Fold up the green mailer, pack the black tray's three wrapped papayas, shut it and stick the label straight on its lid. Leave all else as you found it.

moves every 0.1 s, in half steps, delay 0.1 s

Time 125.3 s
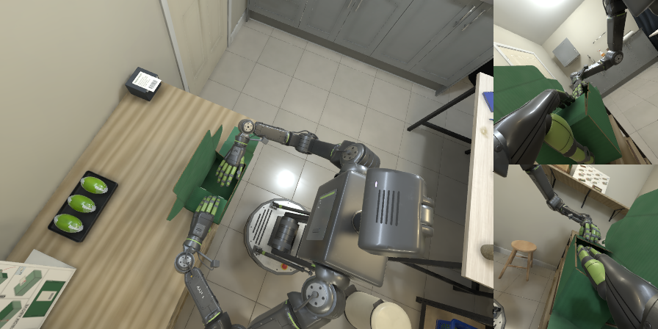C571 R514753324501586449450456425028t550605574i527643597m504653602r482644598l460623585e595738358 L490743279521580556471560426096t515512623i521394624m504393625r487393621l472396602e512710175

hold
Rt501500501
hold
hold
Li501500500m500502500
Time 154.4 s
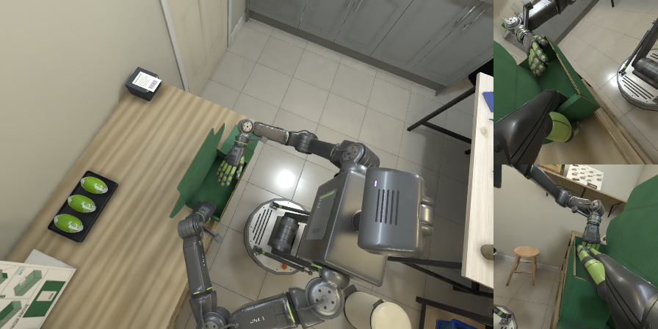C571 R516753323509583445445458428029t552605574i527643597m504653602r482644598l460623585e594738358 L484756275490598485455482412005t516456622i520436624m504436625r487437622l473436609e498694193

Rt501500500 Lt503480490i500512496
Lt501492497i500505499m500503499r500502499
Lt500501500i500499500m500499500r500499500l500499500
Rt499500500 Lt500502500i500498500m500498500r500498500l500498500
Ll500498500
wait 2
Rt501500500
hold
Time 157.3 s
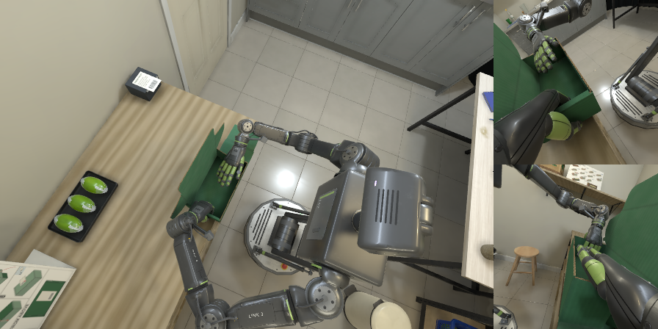C571 R516753323509583445445458428028t551605574i527643597m504653602r482644598l460623585e594738358 L484755275512597479456486411004t515456623i520437624m503437625r487437621l473438609e497695198

L505506497491496487500
L505510495491496487500
L505512495493496488500i500510497r501503499
hold
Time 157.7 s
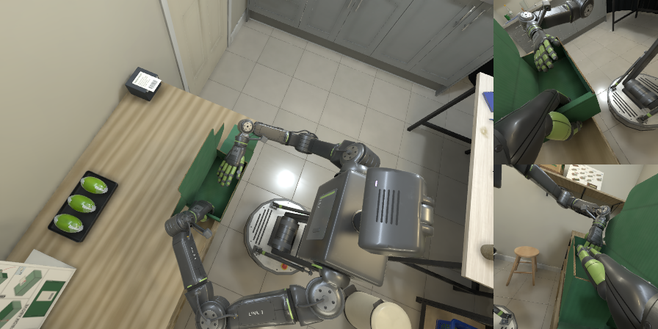C571 R516753323509583445445458428028t551605574i527643597m504653602r482644598l460623585e594738358 L485755275515596478457486411004t514456623i520437624m503437625r487437621l473438609e496695199

hold
L505514495491496487500t502485494i500505499m501505498r500502500
L506516493489496485500t499500500i500500499m500501500r499500500l501500500
L506518493487496485500t500502500i500498500m500498500r500498500l500498500
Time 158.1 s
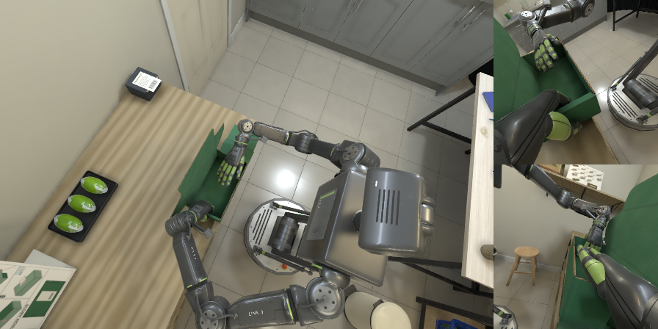C571 R516753323509583445445458428028t551605574i527643597m504653602r482644598l460623585e594738358 L485755275515596477458485411005t514457624i520437624m504437625r488437621l473438609e496695199

L506522491487496485500i500498500l500498500
L504524491487496485500
L504526491487496485500i500501500l500499500
Li500504500m500501500r500503500
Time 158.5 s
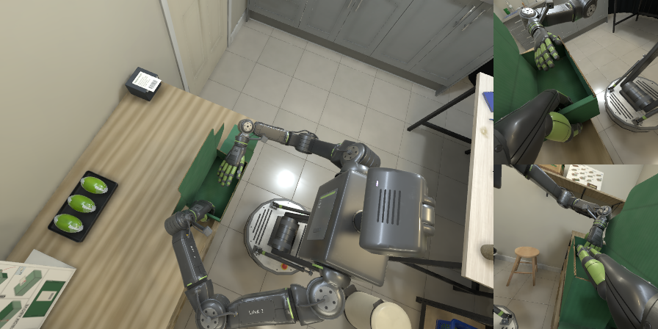C571 R516753323510583444445458428028t551605574i527643597m504653602r482644598l460623585e594738358 L486755275519595474459483410009t513460624i520435624m503435625r488435621l473436609e496695201

Li500506500m500503500r500504500
Lt501499499i500506499
L500528490492500490500t501498499i500506499
L498524489498500493500i500506499r500503499
L498518491504502499500t501497499i500506499
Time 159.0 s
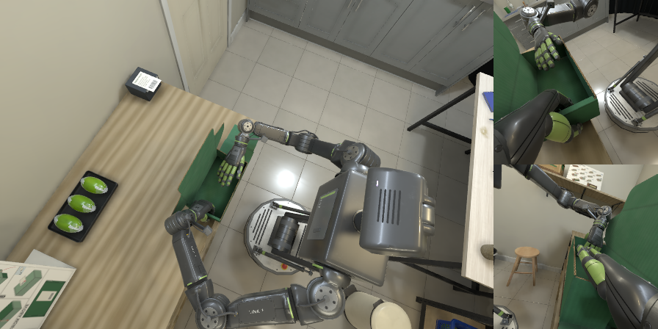C571 R516753323510583444445458428028t551605574i527643597m504653602r482644598l460623585e594738358 L486755275518595475459484410007t514461623i521439625m503437626r488438621l473436609e496695200

L496512491510504502500i500507498
L496506491513504505500m500501500
L496500493514502510500t500496499i499508498r500502500
L493496494514502512500i499508497
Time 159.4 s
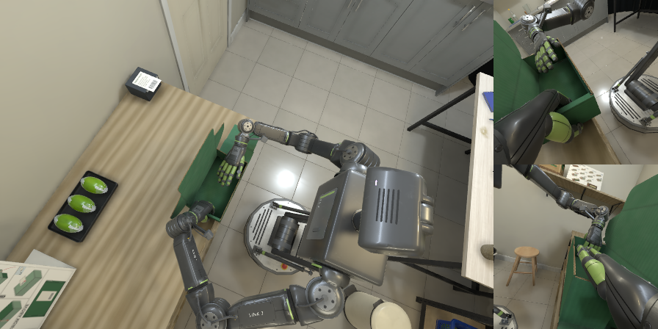C571 R516753323509583445445458428028t551605574i527643597m504653602r482644598l460623585e594738358 L485755275514597482457489410006t515460623i521440625m503437626r487439621l473436609e497696197

L495496497508502508500t500496499i499509497
hold
Lt500495499i500510497r500502499
Li500510496
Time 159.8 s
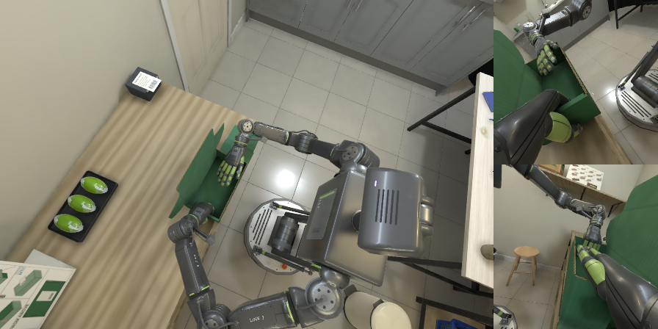C571 R516753323509583445445458428028t551605574i527643597m504653602r482644598l460623585e594738358 L484755275508599488457492410006t514461624i521440625m503438626r487439621l473436609e498696194

Lt500498499i500507497m500497500r500499499l500497500
L496494501501494502500t501520500i499494498m500487499r500489499l500485500
R504510499 L492492506501488504500t501535500i499481500m500473500r499471500l498474500
R504486499 L494490509501488506500t501539499i499468500r500474501l499476498
R502460500495500497500 L498490510499492506500t500523500i500473501m501483500r501483501l501487497
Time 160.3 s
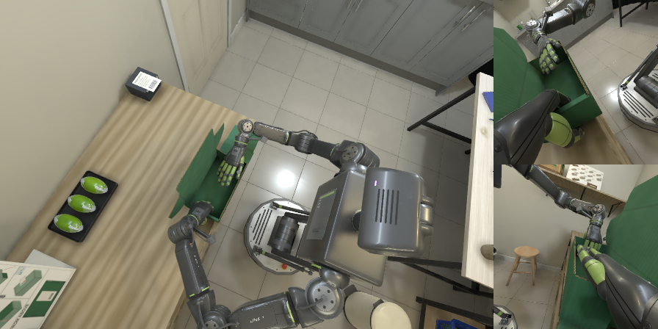C571 R516752323510583445444458428028t551605574i527643597m504653602r482644598l460623585e594738358 L483754276507599489462492408046t515485625i520428624m503419626r487420621l471414610e498696193

R500442500496500499500t502500500 L500492508498496508500t500508500i501486501r501492500l501496498
R505440503500502502500t503499500 L503494503496500509500
R521450515503508513500t503499500 L504494499492502508500
R541462533505518524500 L502494499489504510500
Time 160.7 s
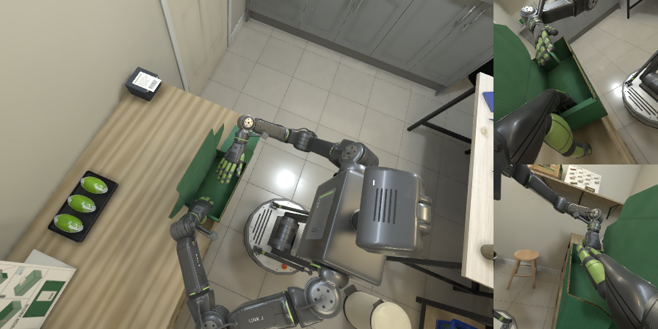C571 R516743323510582444444458429029t553605574i527643597m504653602r482644598l460623585e593737360 L482753277503599487465488407077t515499625i520407625m504408626r488408622l473410609e498694193

R564476557508530533500 L504496501489506512500
R581492573511540542500 L506498501487506511500
R586532570502540542500e660528450 L506496501485504511500
R580572559491536537500e638536408 L504496501487504511500
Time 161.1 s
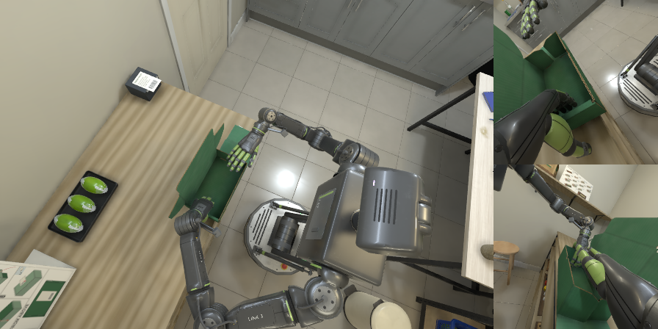C571 R527738335478584450441448438029t555604574i527643597m504653602r482644598l460623585e617739362 L482753277494597478463478410076t515499625i521408626m504408625r488407622l473410609e496692196

R571586546486536534500 L500500498489504510500
R566584541483538535500 L499500498490504506500
R565580538483540535500
R563582536485542536500 L500500498498500501500
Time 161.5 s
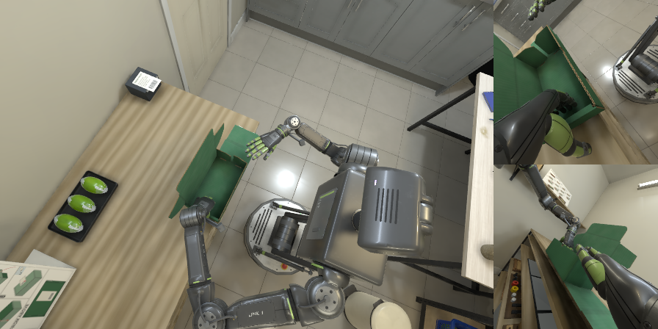C571 R542753346444569454444428460029t555604574i527643597m504653602r482644598l460623585e642745339 L482752276487595470462467413076t515499625i521408626m504408625r488407622l473410609e495690199

R561588535485540537500e510510416 L502504499
R559590537483536535500e505502462 L502510500
R547576534488528526500e498502491 L502516500
R531556524494518515500 L500518498
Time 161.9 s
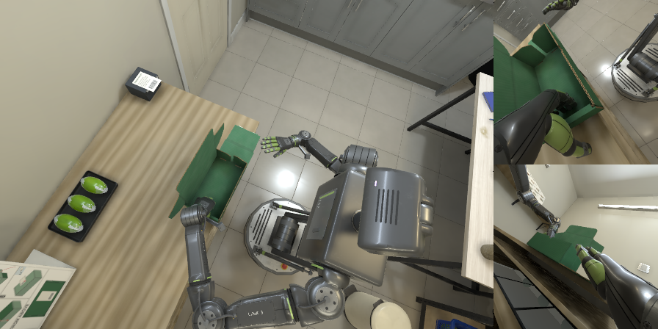C571 R554769355417545468458411485029t555604574i527643597m504653602r482644598l460623585e646747322 L483753276487594469462466414076t515499625i521408626m504408625r488407622l473410609e495690200

R512528511 L499520496
R500508502498502501500 Li500495499
Li500494499
Li500493499m499497500
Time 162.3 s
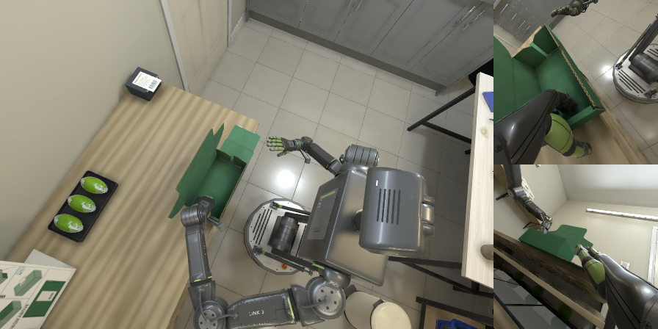C571 R558777359411537474464407491029t555604574i527643597m504653602r482644598l460623585e644748322 L483754277487595471462468413073t515499625i521412625m504409625r488407622l473410609e495691200

Li500492499
hold
Rt504498501i500499502 Li500491500
R500500500t519481511i498491510m500494506r501498502 Lm499497501
Rt521453530i496479519m500483515r502490510l502497504 Li500490500
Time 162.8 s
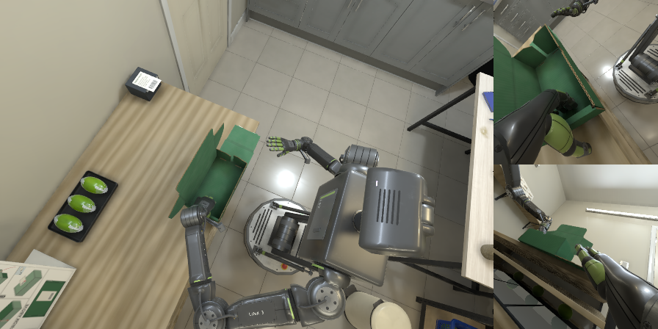C571 R558777359411538474463407491031t558603575i527643598m504653602r482644598l460623585e644748322 L483754277487595471462468413074t515499625i521411625m504409625r488407622l473410609e495691200

Rt500425543i495470522m500466520r503481516l505494507 Li500490499m500497501
R498500500t457411540i496472517m500467516r504468520l508488512 Li500489498
Rt446429521m500472508l509487512 Li500488498
Rt456463505r502484507
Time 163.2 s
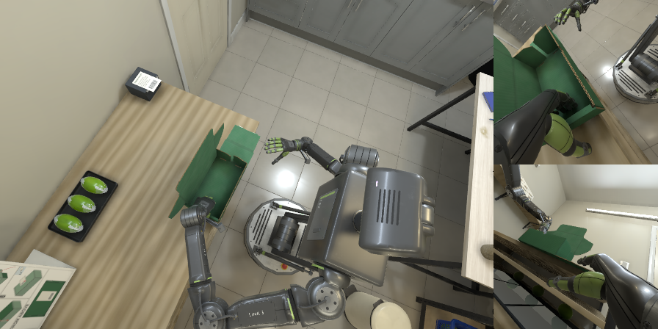C571 R559777359411538474463407491082t550517625i521610622m504617624r486618618l467614595e644748322 L483754277487595471462469413074t515499625i521411626m504408625r488407622l473410609e495691200

Rt479481497r501493502l503496503 Li499488498m499497500
Rt490492497l501497502 Li499487498
R487502501500500502500t495495498l501497502
R468508503499502506500l501497502 Li500486498
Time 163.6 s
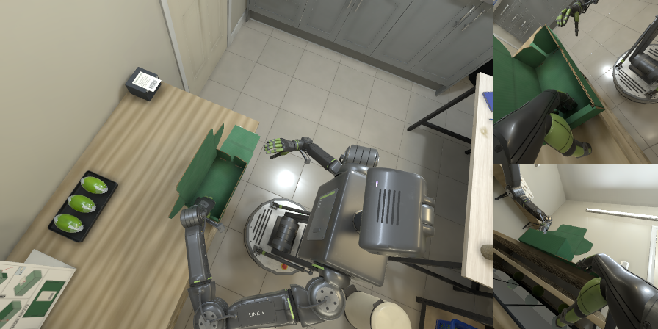C571 R558777359411537474464407491096t517489623i521606624m504607625r487607621l471606601e644748322 L483754277487595471462469413075t515499625i521410626m504407625r488407622l473410609e495691200

R445518505498504510500t499499500
R424526508496504516500
R430514508497502514500 Li500486497m500498501
R458488502499500506500 Li500485497
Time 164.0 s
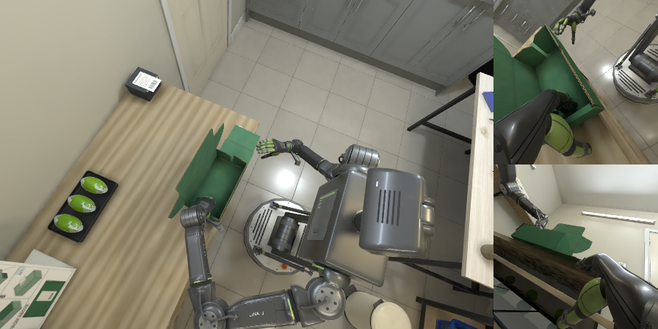C571 R544780360407527475473404494096t515487623i521606624m504607625r487607621l472604602e629752325 L483754277487595471462469413076t515499625i521410626m504407625r488407622l473410609e495691200

R484454498500496500500
R495418497501490496500e539492499 Li499485497
R491398494501482494500e544488513
R482398488501478494500e531488526 Lm500498501
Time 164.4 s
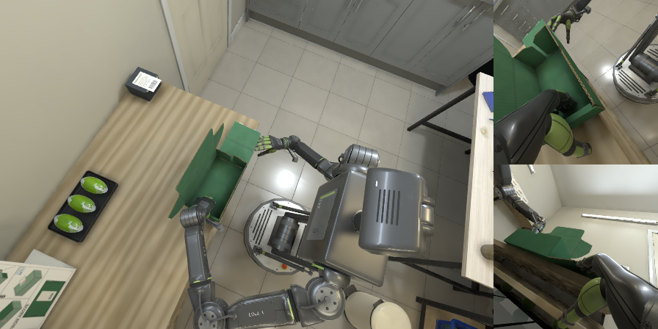C571 R542765359410530468471405491096t515488623i521606624m505605626r487607621l472604602e635751326 L483754277487595472462469413077t515499625i521406625m504407625r488407622l473409609e495691200

R473408483502472492500m499501500
R465420481504464491500m499502499
R456432485507456487500 Lm500499501
R449444492512448482500m500503499 Li499489498
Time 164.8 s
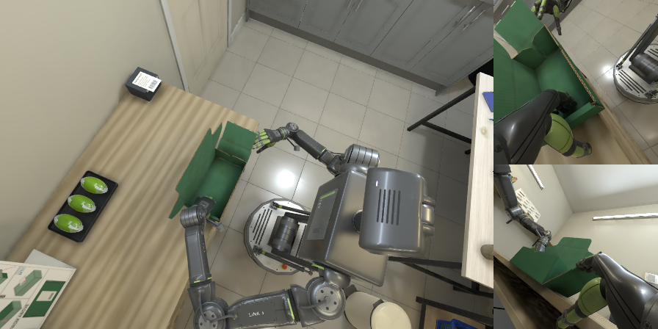C571 R535748354424538447468407480096t515488623i521605624m504605625r487607621l472604602e633748339 L482754277487595472462469413077t515499625i521406625m504407625r488407622l473409609e495691200

R448450496517446481500 Lm500499500
R449450492518450484500m500503500 Li500492499
R452444484515458487500m500504500 Li501495500
R456436477513468491500 Li501497500
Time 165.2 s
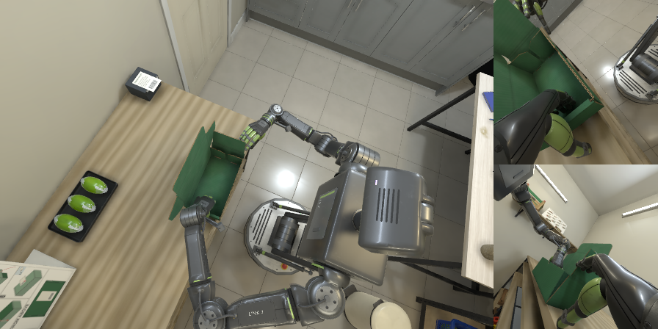C571 R527739352450552431469414459096t515488623i521605624m503606625r487607621l472604602e620742357 L482753278487595472462469413080t515499625i520401624m504406626r488407622l473409609e495691200

R459442465510478494500m501502500 Li501498500m500501500
R463462456507486496500m501500500e459486515 Li501500500
R466486446507494496500 Li501501500
R466506438507498498500 Li502502500m500501500
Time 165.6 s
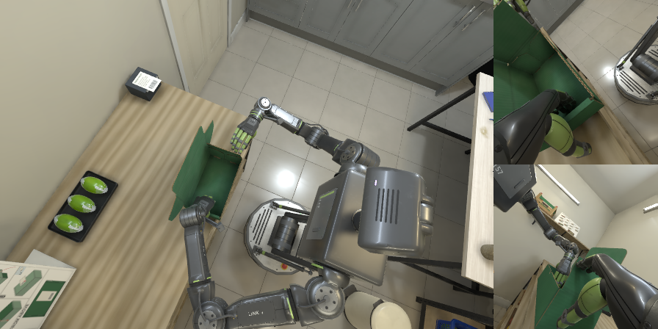C571 R519730345463559428471419448096t515488623i521606624m504607625r487607621l472604602e607736364 L482754278488595473462470413080t515499625i520402625m504407625r488407622l473409609e495691199

R468524439509500496500 Li502503500
R471534448516502492500 Li502503501
R476540461526502488500m500499500 Li502504501
R486544474533500483500 Li501505501
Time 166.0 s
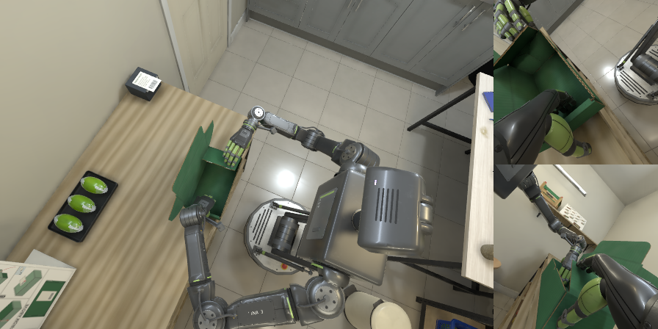C571 R512736334467567434467426441096t515488623i521606624m504608625r487607621l472604602e603738361 L482754278487595472462470413079t515499625i521403624m504407625r488407622l473409608e495691200

R493536486530500487500m499499500 Li502506501
R498518493516500494500 Li502507502
Li502508502
R500500498 Li501508502
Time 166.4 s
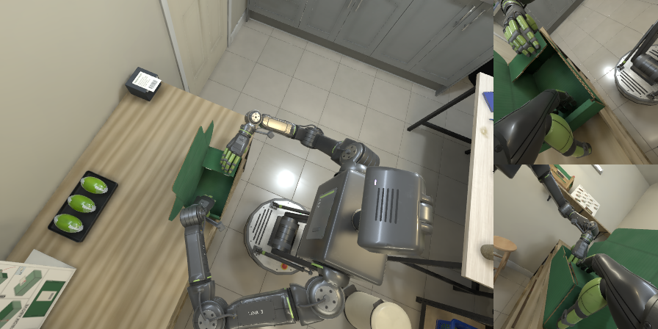C571 R511742332472579446462439430096t515487623i521606624m504607625r487607621l472604602e601736363 L482754278487595473462470412078t515499625i521403625m504408625r488407622l473409608e495691200

Ri501499500 Li501509502
Rm500499500 Li501510501
Rm500498501
R499498494 Li502511501
Li502511501
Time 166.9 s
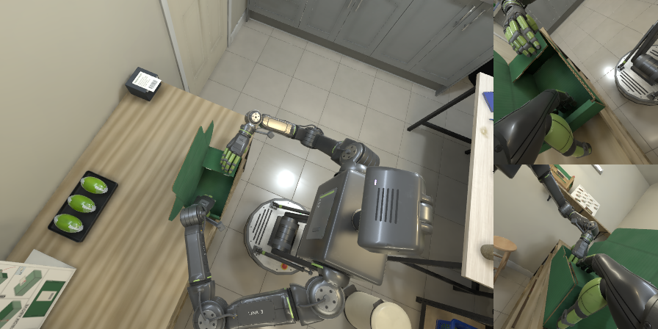C571 R511742332472579446462439430096t515487623i522606624m504607625r487607621l472604602e601736363 L483754278488595473462470412078t515499625i521404625m504408625r488407622l473408608e495691200

Li502512501
Ri499500500
Li500505501
Li499500501
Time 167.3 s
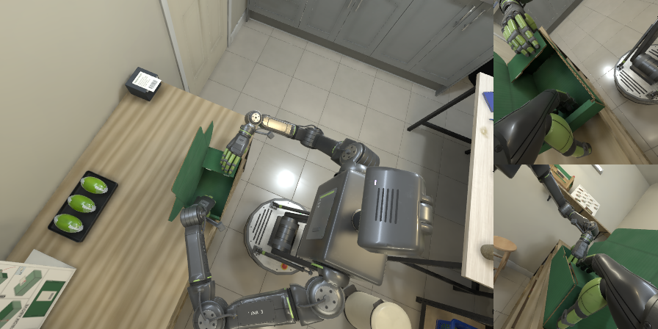C571 R511742331472579446462439430096t515487623i522606624m504607626r487607621l472604602e601736363 L483754278487595472462469413071t515499625i523415626m504409624r488407622l473408608e495691200

Li499497500m501497501
R498498500 Li499495500m501496501
R489498503500494500500 Li499493500
R477498509500486500500 Li499491500m501495502
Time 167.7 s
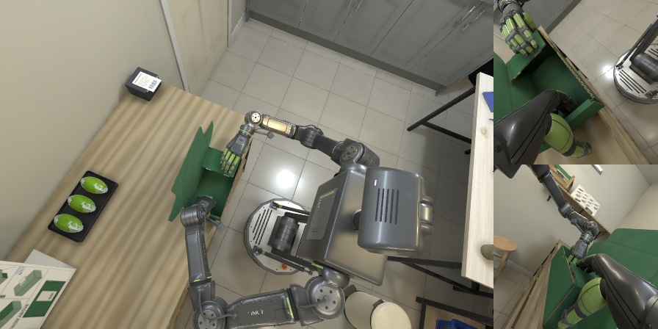C571 R511742331473579446463439430096t515487623i521606624m504607626r487607621l472604602e601736363 L482754277487595471462468413070t515499625i522417626m504410624r488407622l473408608e495691200

R470496513500484500500m500498500 Li498490500
R474496512500486498500 Li498489499
R486496507500492498500 Li498488498m501495501
R495498503502496500500m500499500 Li498488498
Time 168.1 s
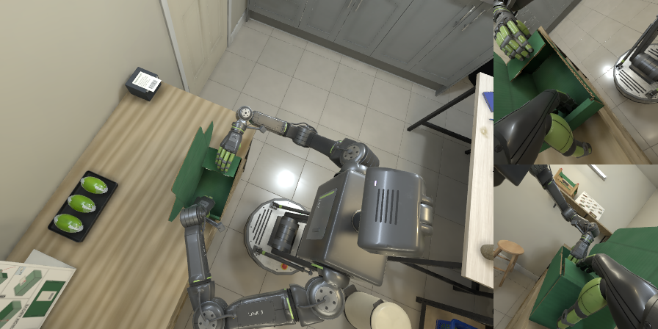C571 R505742334479579443470439427096t515487623i521606624m504606625r487607621l472604602e591732364 L482754277487595471462469413073t515499625i521413626m504409625r488407622l472408608e495691200

Li498488498m501495501
Li499488498m501495501
Li499489498
hold
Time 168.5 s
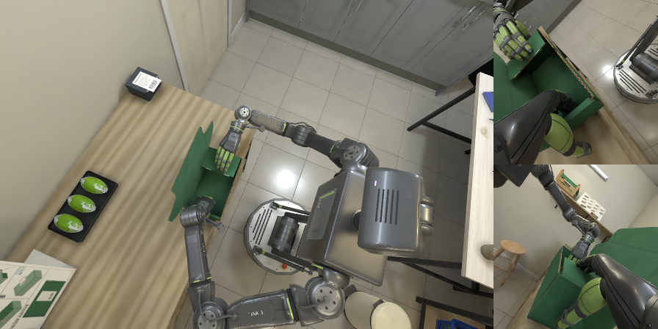C571 R505742334479579443471439426096t515488623i521606624m504606625r487607621l472604602e589732364 L482754277487595472462469413076t515499625i520407625m504408626r488407622l472408608e495691199

R501500502
R501502502
Rm499499500 Li500496500m500494500
R500500500
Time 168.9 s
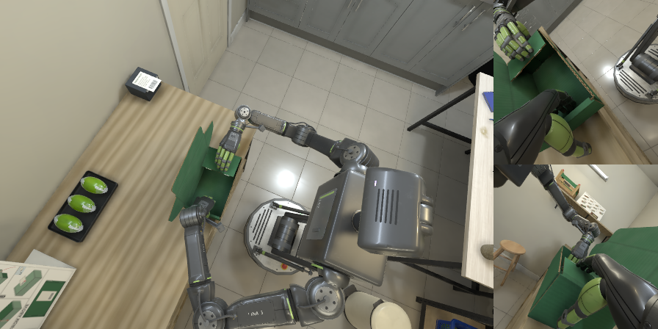C571 R505742335479579443471439426096t515488623i521606624m504607625r487607621l472604602e589732364 L482754277487595472462469413078t515499625i520404624m505408626r488407622l472408608e495691199

Li501498501
hold
R498500500502500499500t500505501i500490501m500499500r500494500l500497502 Li502499501
R498504501505500495500 Li502499500
R496508501508500494500t500507501i500497501r500495500l500498501 Li502499500m499497500
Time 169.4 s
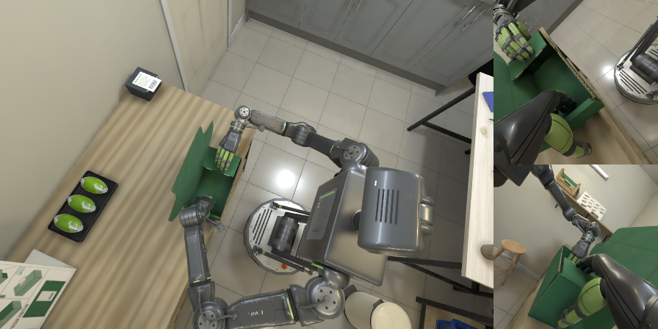C571 R505742335480580444471440425096t515490624i521601624m504606625r488603621l472602603e589732364 L482753278487595472462469413078t515499625i520405626m505406626r488407622l472408608e495691199

R496508501507500496500t500507501i500501501r500494500l500497502 Li502500500m499498500
R496508499507498496500t500506500r500494500l500496502 Lm499498500
R496506499510498494500t500505500r500499500l500496502 Li502501500m499499500
R496506499510500494500t500505501i500496501m500497501r500499500l500499500
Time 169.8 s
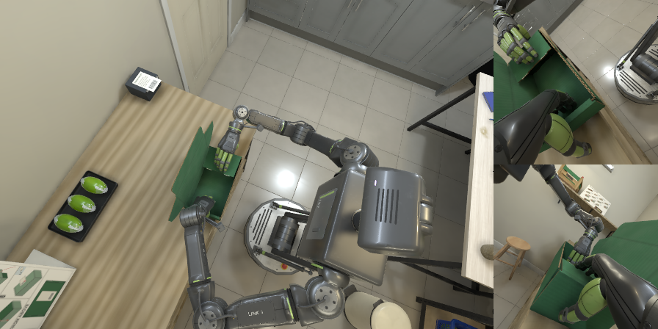C571 R504744335484584448469446422091t516498624i521601625m504606625r488597621l472598606e587730365 L482754278487595472462469413078t515499625i520406625m504406625r488407622l472408608e495691199

R496508499509500496500t499506501i500495501 Lm499499500
R498508500509500496500t500506501i500494501m500496501r500497501l501500500 Li503501500
R498506500510500494500m500497500r500497501l500501499 Lm499499500
R498506500509498496500r500498500 Li503502501
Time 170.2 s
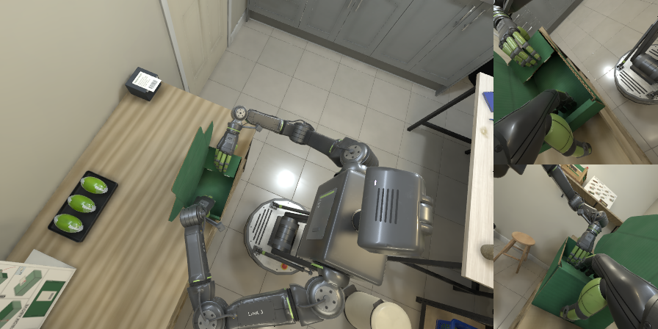C571 R504746336487588454467452418083t516502625i521598626m504602626r488597622l473595607e586729365 L482754278487595472462469413077t515499625i520406625m504407625r488407622l472408608e495691200

R499506498509498496500 Lm499499500
R500506498511500497500i499496500
R500506498511500497500m500499500r500498500l499503499 Li502502501m499500500
R500508498512500495500t499502500 Li502503501
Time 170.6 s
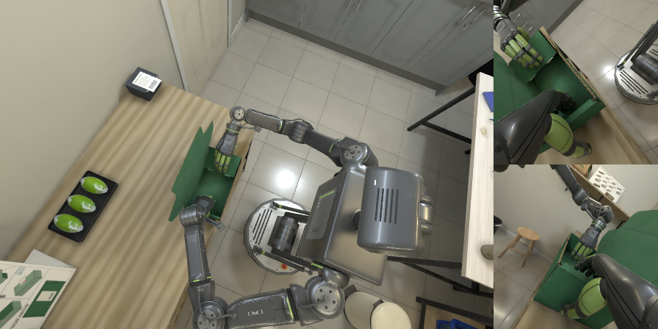C571 R503748336490592461467460414078t516505625i521595626m504600626r488595621l473593608e585727366 L482754278487595472462469412077t515499625i521406625m503406625r488407622l472408608e495691200

R500506498512500495500t499502500l499502499 Lm500501500
R502506500514500495500t500502500i500498500m500499500r500498500
R502506500513500497500t500502500 Lm501501500
R502506499513500497500i500498500m500499500l500499500
